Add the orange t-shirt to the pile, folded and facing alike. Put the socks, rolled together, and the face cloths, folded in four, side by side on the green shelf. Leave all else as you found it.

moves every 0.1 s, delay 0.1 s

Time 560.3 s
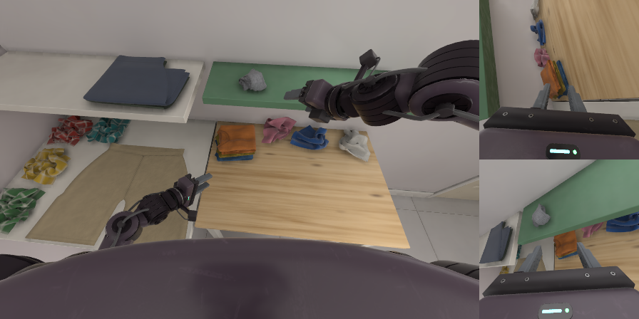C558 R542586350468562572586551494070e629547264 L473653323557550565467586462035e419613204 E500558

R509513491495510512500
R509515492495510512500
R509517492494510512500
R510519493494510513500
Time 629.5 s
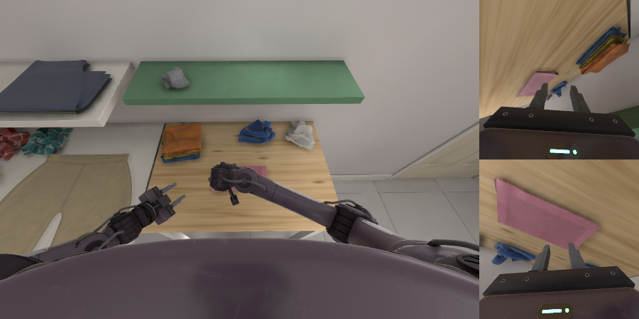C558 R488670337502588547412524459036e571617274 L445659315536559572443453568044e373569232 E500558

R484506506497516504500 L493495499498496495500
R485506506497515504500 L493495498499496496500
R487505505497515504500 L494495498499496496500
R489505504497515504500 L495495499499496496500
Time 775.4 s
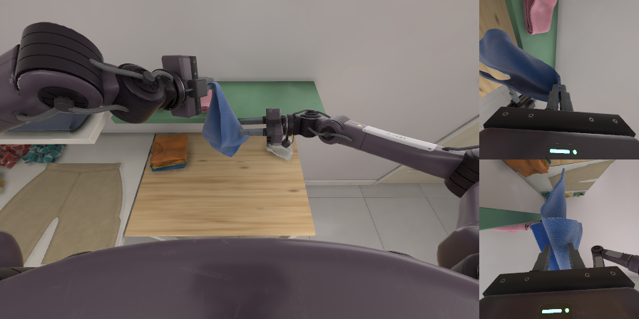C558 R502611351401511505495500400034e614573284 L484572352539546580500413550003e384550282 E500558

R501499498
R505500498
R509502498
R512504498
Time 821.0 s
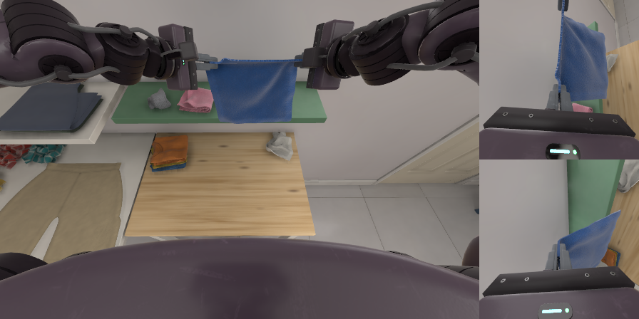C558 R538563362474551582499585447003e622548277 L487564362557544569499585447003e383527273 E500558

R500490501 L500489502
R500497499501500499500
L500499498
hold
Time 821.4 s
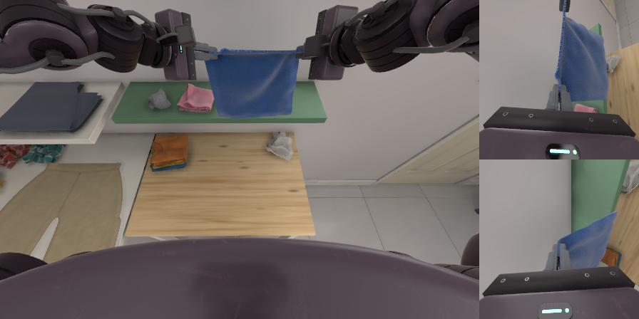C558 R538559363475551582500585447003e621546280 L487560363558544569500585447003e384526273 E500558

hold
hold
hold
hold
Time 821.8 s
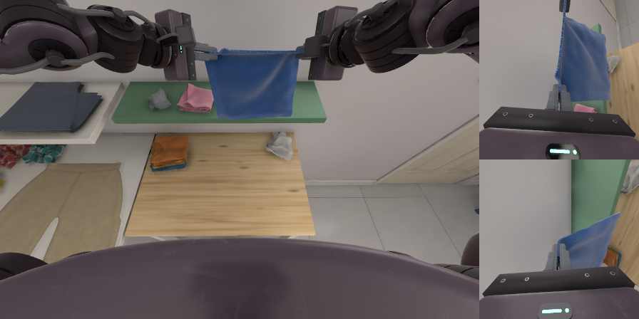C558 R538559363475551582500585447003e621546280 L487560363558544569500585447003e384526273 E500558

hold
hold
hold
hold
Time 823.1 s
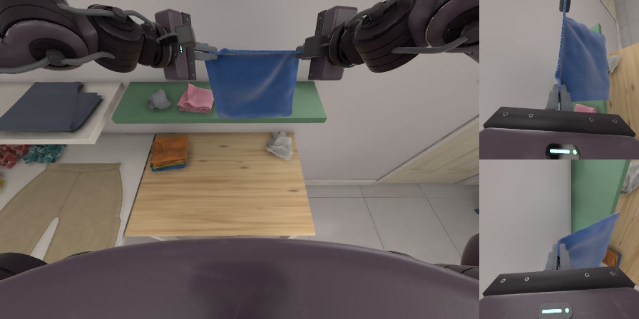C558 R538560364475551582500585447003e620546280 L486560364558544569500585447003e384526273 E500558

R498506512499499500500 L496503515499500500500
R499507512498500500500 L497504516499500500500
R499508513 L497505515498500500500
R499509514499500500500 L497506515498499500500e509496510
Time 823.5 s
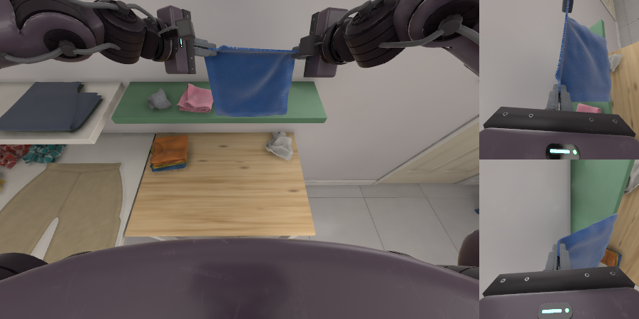C558 R537563369475554581500583445003e619547282 L485561371558545568499584445003e386526276 E500558

R500510514498500500500 L498507516498499500500
R500512515498500500500 L499509517498500500500
R500513516498500500500 L499512518498500500500
R501514517498500499500 L499515518498499500500
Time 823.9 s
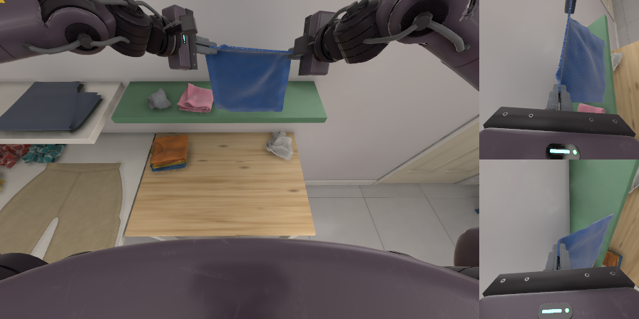C558 R537567376475556579499582442003e616549286 L485565378558547566499581442003e389525281 E500558

R500515517498500499500e493501509 L498517518498499500500
R500516516497500500500 L498517518498499500500
R501516515 L499517518
R501518516498500500500 L499518518499500500500
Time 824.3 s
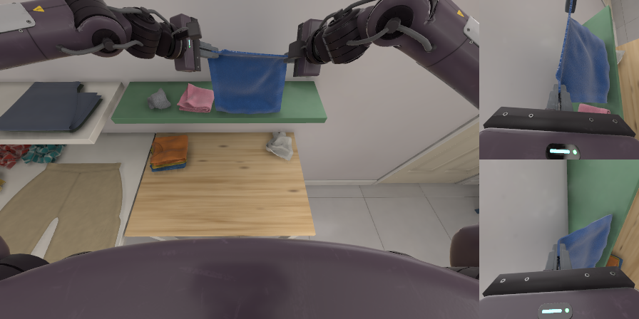C558 R537575384475559577500579439003e614550288 L485572387558550564500579439003e393527286 E500558

R501518517 L499518518499500500500
R501518516499500500500 L499518518499499500500
R501518516499500500500 L499519517499499500500
R500517516 L499519517
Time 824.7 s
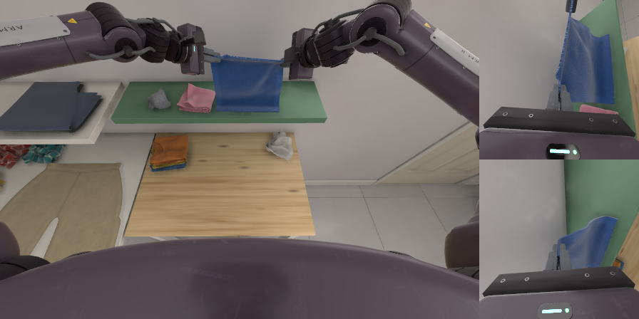C558 R537583392475560576499578437003e611553291 L485580395558551563500578438003e398530292 E500558

R501518516499500500500 L499519517499499500500
R501517515 L498518516
R501517514499500500500 L499517516499500500500
R500517514499500500500 L499517516
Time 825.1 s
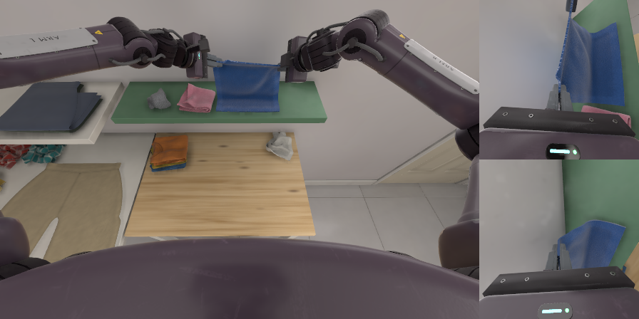C558 R537591400475562575499577436003e608556294 L485589403558552563500577437003e403534297 E500558

R501516514499500500500 L498517515499499500500
R501515513 L498517514
R501514512499500500500 L499515513499499501500
R500513511 L499514512
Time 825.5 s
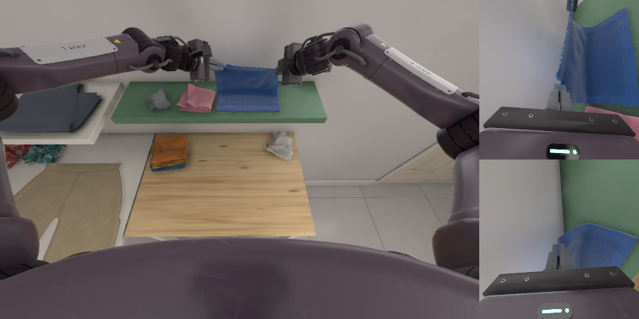C558 R537599407475563574499576435003e604559297 L485597411559553562500576435003e408539302 E500558

R501512510499500499500 L498513511499500500500
R501512509 L498512510
R500510509499500500500 L498511509499499500500
R500509507 L499509508
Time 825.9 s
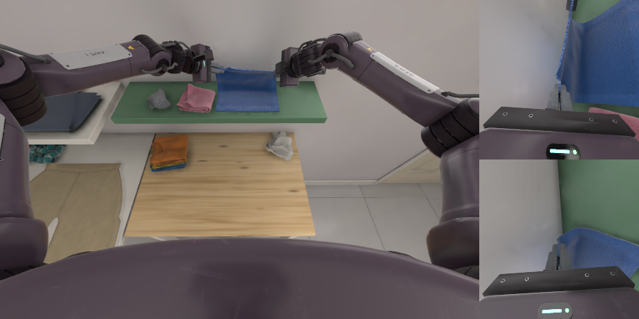C558 R537605412475564573500575434003e599561300 L485603416559554561499575434003e414543306 E500558

R501507505499500500500 L499507506
R501503502 L499504502
hold
hold
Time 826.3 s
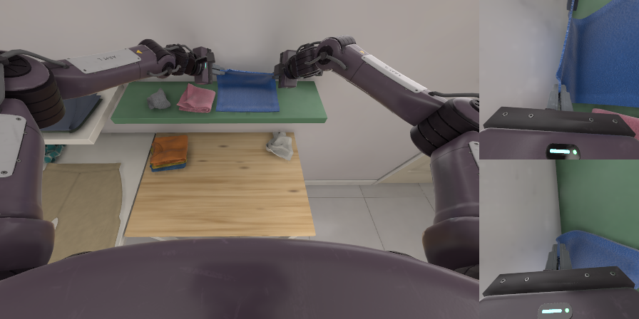C558 R537608415475565572500574433003e597562301 L485607419558554561500575434003e417546307 E500558

hold
R501497495 L498498495
R501497493 L498498491
R500497491 L498497487
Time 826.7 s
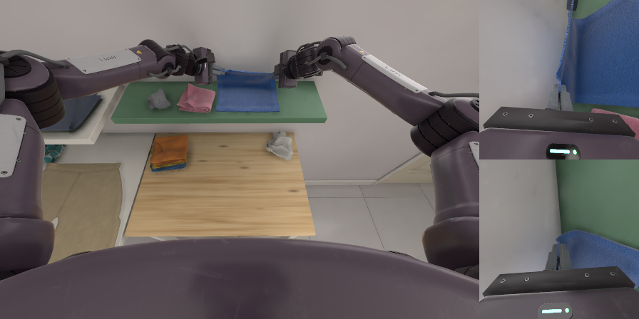C558 R537608415475565572500574433003e597562301 L485606419558554561500575434003e417546307 E500558

R500496489 L497497486499499501500
R500496487e504496498 L498497484
R500497487 L498497483
R500498487 L498498483
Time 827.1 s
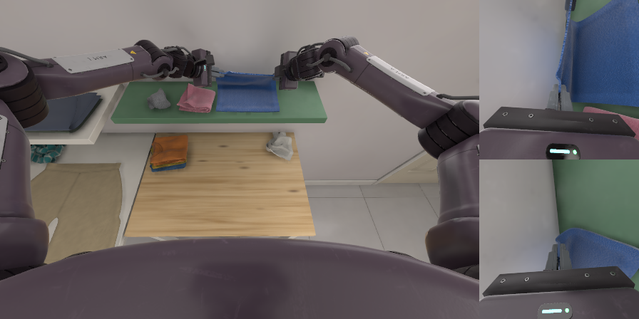C558 R537607411475565572500574433003e600561299 L485606414557555561500575433003e412543305 E500558

R500499487 L498498482
R500499486500500500500 L498498481499499501500
R500499485 L498499481e495493496
R500501485 L499500481
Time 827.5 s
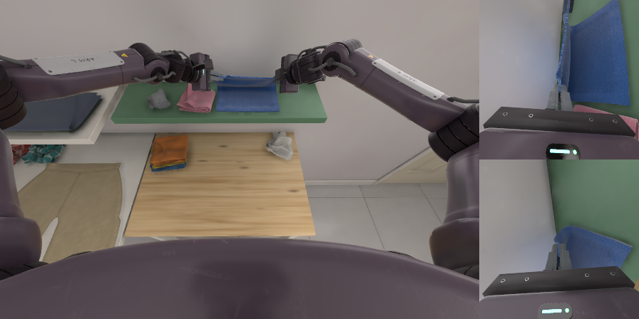C558 R537607406475565572500574433003e603561297 L485605407557555561499574433003e407541302 E500558

R500503485499500500500 L499501480500499501500
R500506486 L498503480499499501500
R499507486499500500500 L498505480
R499508487 L499508481499499500500
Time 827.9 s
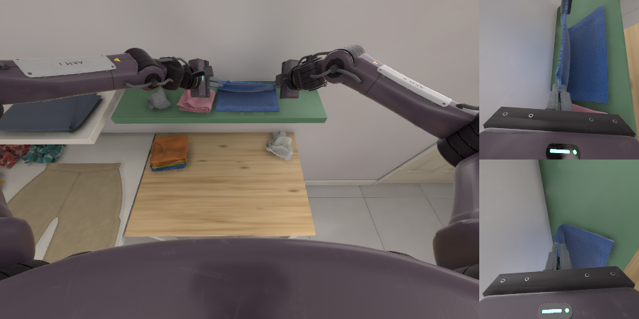C558 R536608400475565572500574433003e606562295 L484606399556556561499574433003e402539299 E500558

R499508488 L499510483
R500508489 L499510484499500501500
R500508491499500500500 L500510486499500501500
R500508492 L500510488
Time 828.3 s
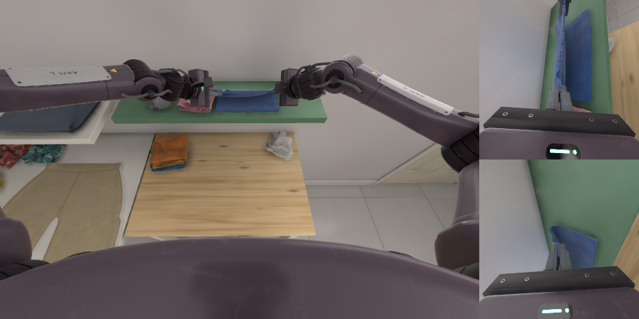C558 R536612395475565571499574432003e609564292 L484610392555557561499573432003e399540296 E500558

R500508493 L499510489
R500508494 L499509491
R500508494 L499510492
R500507495 L500510493
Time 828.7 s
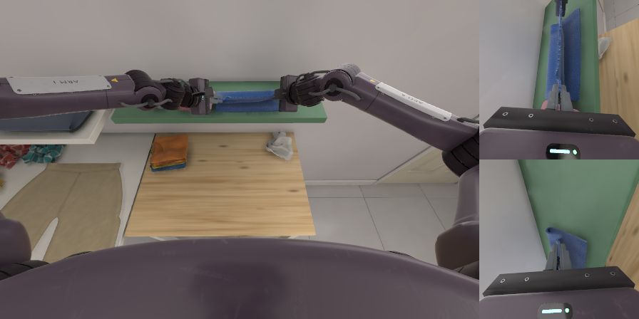C558 R536616393475566571499573432003e610565291 L484615388555557561499573432003e398542296 E500558

R501505497 L500508495
R501503498 L499504497
hold
hold
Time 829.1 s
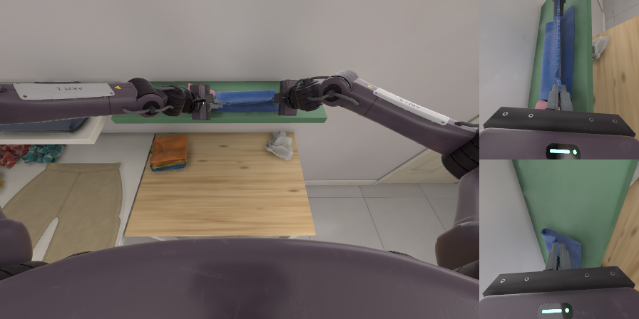C558 R536619392475566571499573432003e610566290 L484618386555557561499573432003e397543296 E500558

R500499498
R500499498500500500511 L500499498500499500511
hold
R501498499
R500497499 L499498499
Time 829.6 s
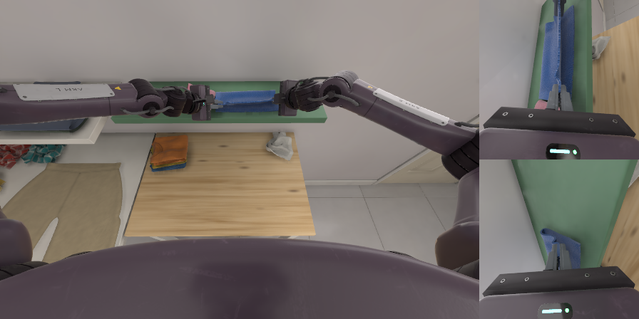C558 R536619392475566571499573432003e610566290 L484618386555557561500573432003e397543296 E500558

R500496499
R499497498 L500497499
L500497498
R500498495 L499498496
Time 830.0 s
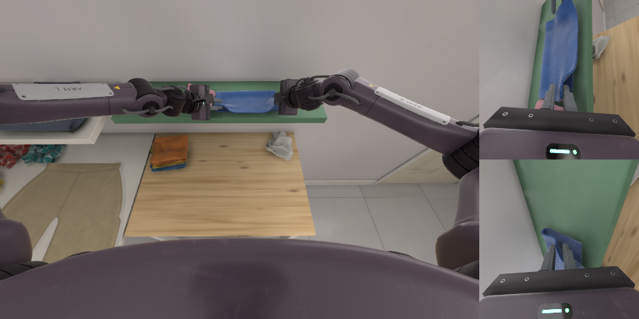C558 R536618392475566571499573432014e610566290 L484618386554557561500573432014e397543295 E500558

R501499492 L497498493
R502499489 L495498490
R502499485 L494498488
R504499482 L493497485
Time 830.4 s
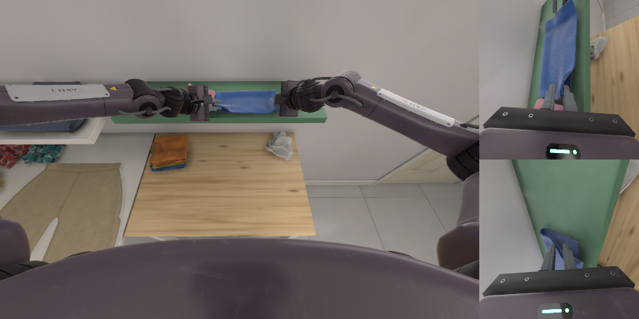C558 R537618389475566571499573432014e612566289 L483618383555557561500573431014e395543294 E500558

R505499480 L493497482
R506498478e509495490 L493496480
R505497476 L494495480
R505494477 L495493480
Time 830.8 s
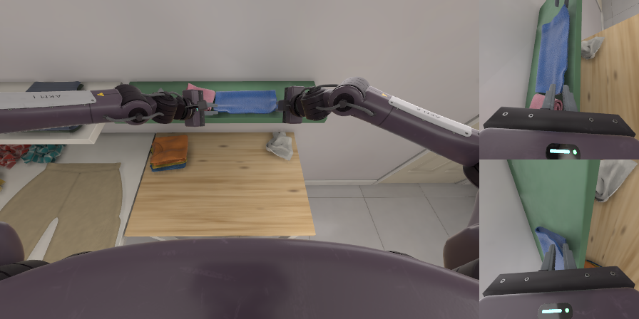C558 R539618381475566571499573432014e616565284 L480617377555557561500573432014e390542289 E500558

R505492479 L496492481
R505490483 L498490484
R504489487 L499491487e498493495
R502492493 L499495493e499496498
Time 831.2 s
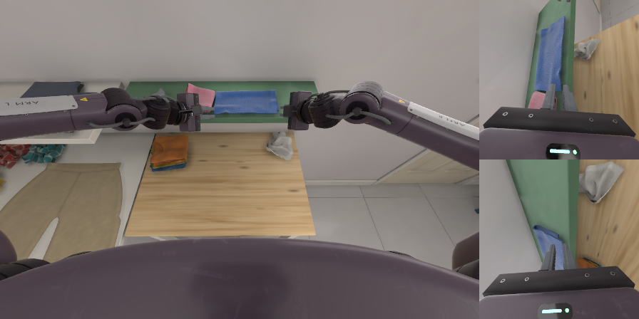C558 R541615372475566571499573432014e621563278 L478613369555557561500573432014e386541283 E500558

Le501498501
hold
L500499499
hold
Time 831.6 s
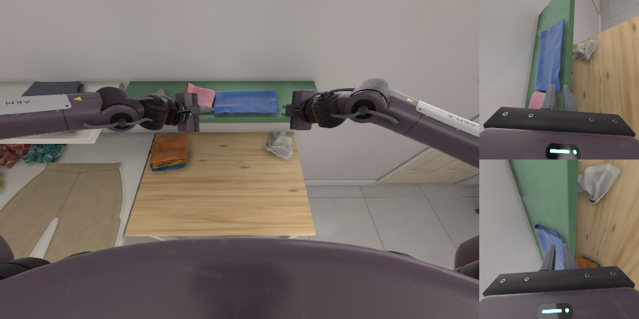C558 R541613371475566571499573432014e621562277 L478612368555557561500573432014e385540282 E500558

hold
hold
R500499498 L500499498
hold
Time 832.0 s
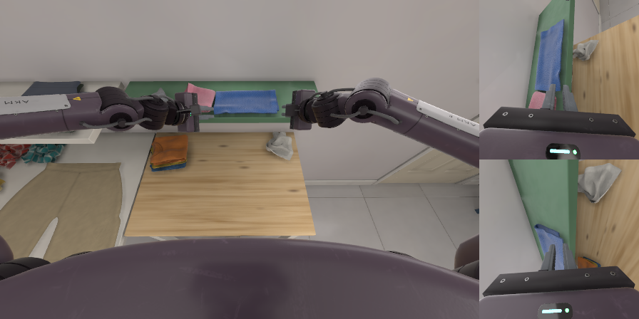C558 R541612371475566571499573432014e621562277 L478611368555557561500573432014e385540282 E500558

hold
B500499500
R500499498 B500492500
B500480500
B500467500
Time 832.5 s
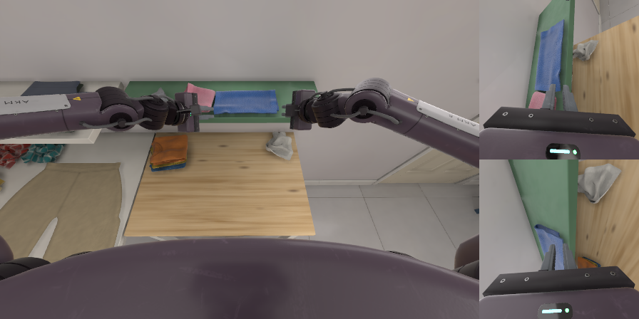C558 R542612371475566571500573432014e623562277 L478612367555557561500573432014e386540282 E500558

B500457500
B501452500
B501451500
B500456500
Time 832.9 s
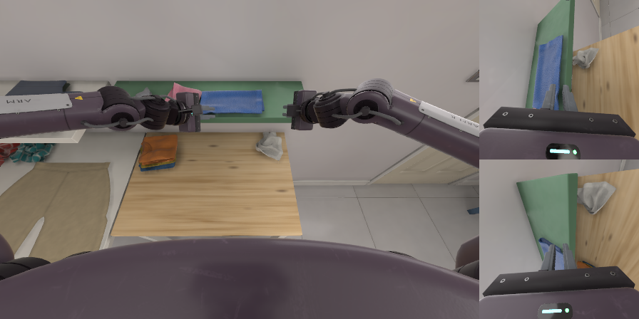C558 R543612371475566571499573432014e623562276 L479611367555557561500573432014e386539283 E500558

B500465500
B500478500
B500492500
hold
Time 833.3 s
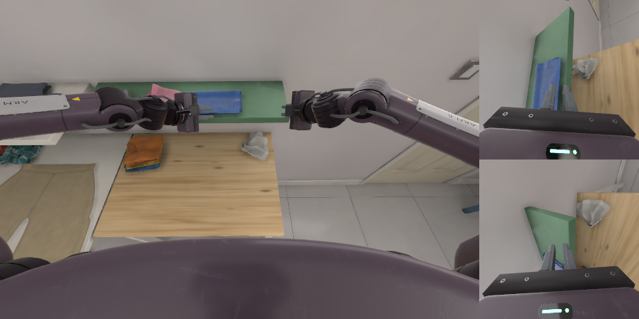C558 R540613371474566571499573432014e619562277 L476611367554558561499573432014e382540281 E500558

hold
hold
hold
hold
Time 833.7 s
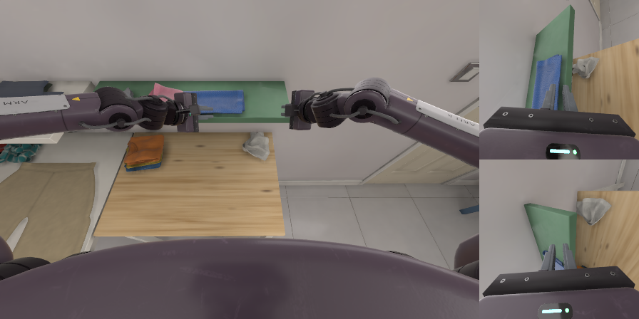C558 R542612371475566571500573432014e623562277 L478612368555557561500573432014e387540282 E500558

hold
hold
hold
hold
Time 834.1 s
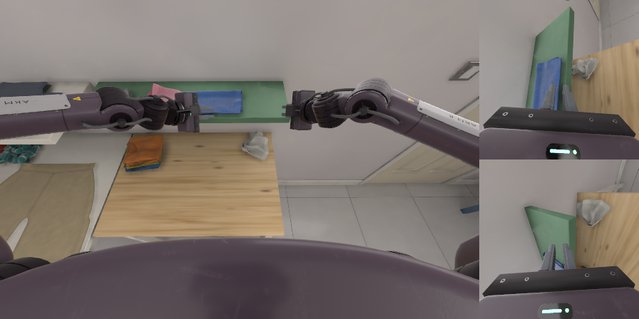C558 R541612371475566571499573432014e621562277 L478611367554558561500573432014e384540282 E500558

R500500497499500501518 L499498499499497499528
R502501496498500502500 L501497500497494498500e501505503
R504502495497501503500 L503496500496493498500
R504503494496501504500 L502497500495492498500
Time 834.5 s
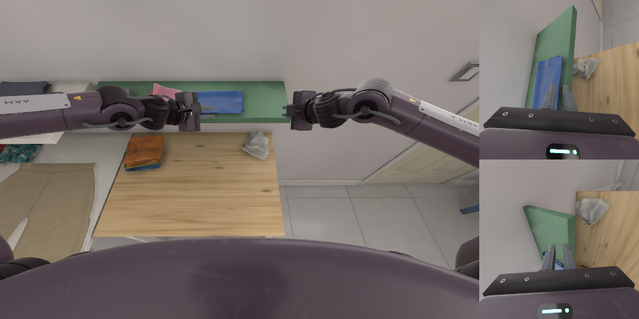C558 R542613370474567570498572431014e622562276 L478611368553558562504571430014e386540282 E500558

R503503494496500504500 L502496501495491497500
R503503494496500504500 L502496502495490496500
R503503493495501505500 L502497502494490496500
R503503492495501505500 L503497502494489497500
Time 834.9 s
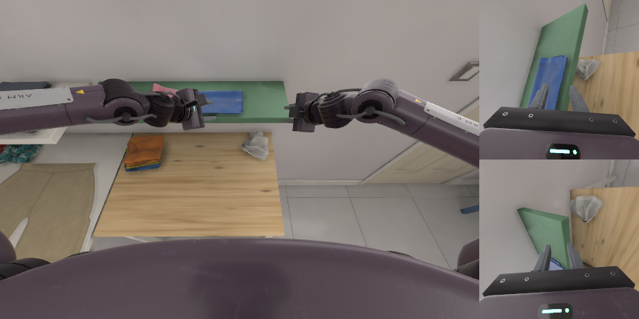C558 R543615368470569566493567426032e623562274 L479610369547561564517565426042e387540284 E500558

R504503492495500505500 L504496503494488497500
R504504492494500506500 L505497504493487496500
R505504492494501506500 L505498505493487495500
R504504492494501506500 L505498505493487496500
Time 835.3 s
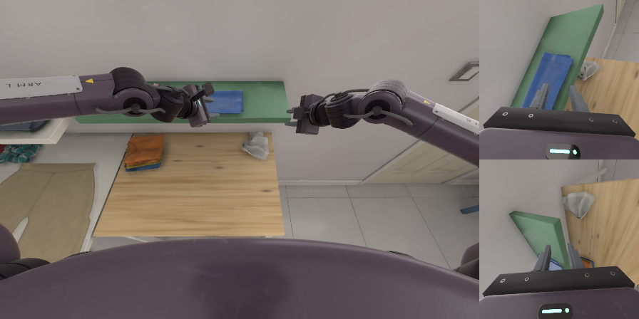C558 R545616365465572560487560421032e625561272 L481609371538565566534556425042e391538289 E500558

R504505491494501506500 L505498505492486496500
R505505491494501506500 L505498506492485495500
R504504491494500506500 L506499506492485495500
R504504491493500506500 L507499506492486495500
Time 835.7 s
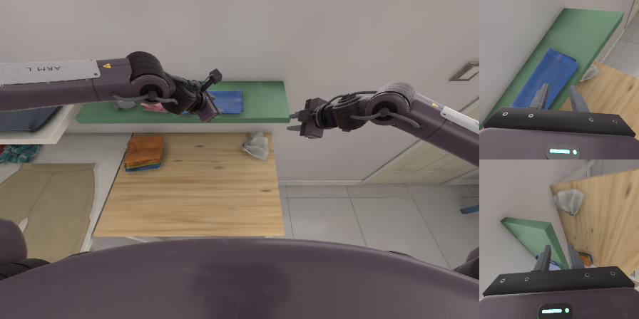C558 R547619362459573554481551416032e626561268 L483608374529570565554544428042e398537295 E500558

R504505491493501507500 L507499507491486495500
R504505491494501507500 L506499508492485495500
R504505491494501506500 L506499507493484496500
R504505491493501506500 L507499508494484496500
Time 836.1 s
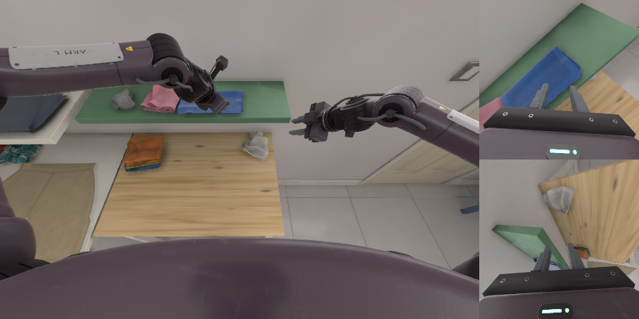C558 R549621358452574547475540412032e627561265 L486608377521577561572531437042e407536301 E500558

R504505491493500506500 L508499509495484496500
R504504491494500506500 L508500510496484497500
R504504491494501506500 L509501511497484498500
R503504491494501506500 L510502511497484498500
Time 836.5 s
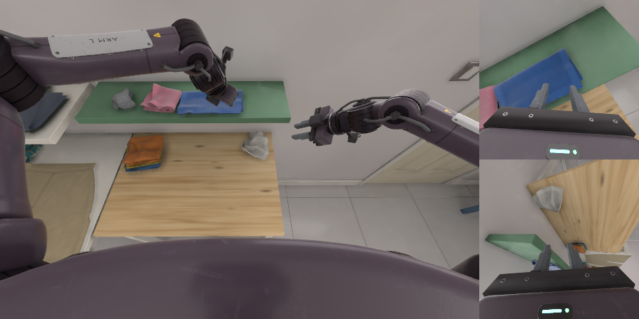C558 R551624355445573540471528409032e628561263 L490608382510581558587522455042e418536307 E500558

R503504491494501506500 L509503510497485497500
R503504492494501506500 L509503510498486497500e534501508
R502504492495500505500 L508503511498486498500e536500506
R502503492495500505500 L508503511498487498500e535504505
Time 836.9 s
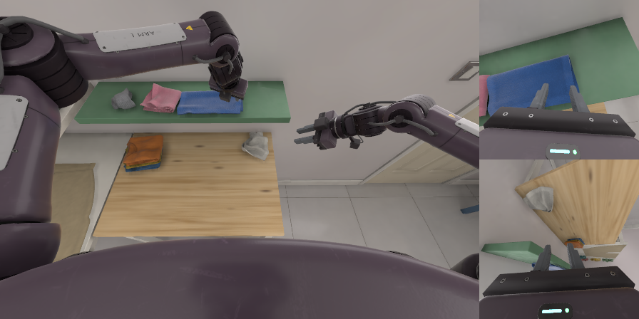C558 R553626352439571534467517407032e628561261 L494610387500583555596516475042e432537311 E500558

R503503493495501505500 L507505509498487498500
R502503494495501504500 L507505508498488498500
R501503494496500504500 L506507506498491498500
R501502494497500504500 L504510505499495499500
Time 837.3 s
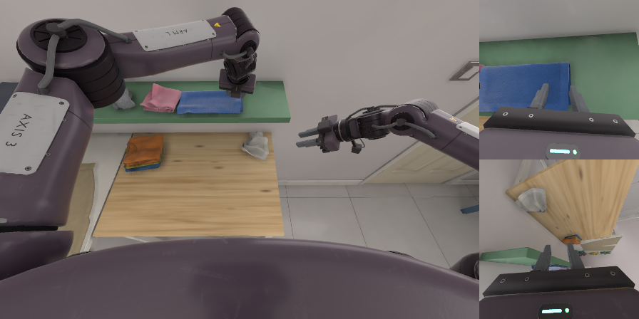C558 R554628349434569529466507406032e629561260 L498612392492585552599513494042e445539313 E500558

R501502494497500503500 L503515505500498500500
R501501495497500502500 L503519504
L501512501
R499500498
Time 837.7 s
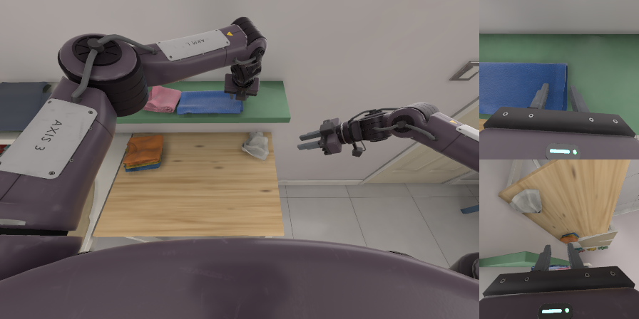C558 R555629347431567526466501406032e629561259 L501619395490586550599512499042e452544313 E500558

R498499498500500500500
hold
hold
hold
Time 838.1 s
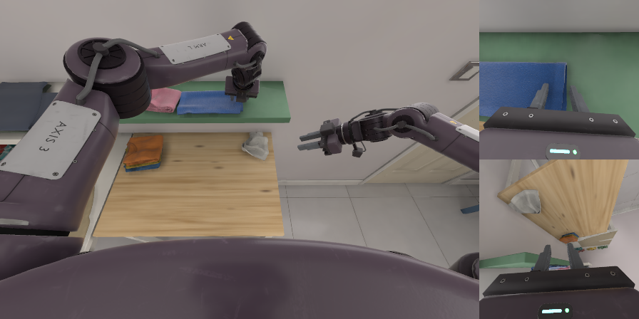C558 R555629347430567526465500406032e629562259 L501620395490586550599512499042e452545313 E500558

R499500500 L498500499
hold
L498500499
hold
